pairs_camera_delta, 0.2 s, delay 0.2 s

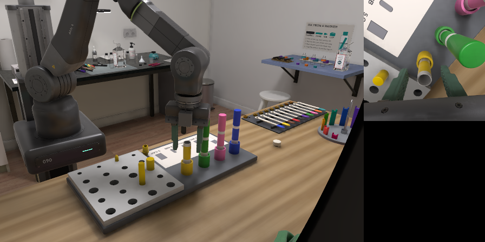R 14 69 775, -2 92 39, 98 9 -18, 53. Camera 464, 1 -92 -39

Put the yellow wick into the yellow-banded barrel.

position x=+1 y=-7 z=-3
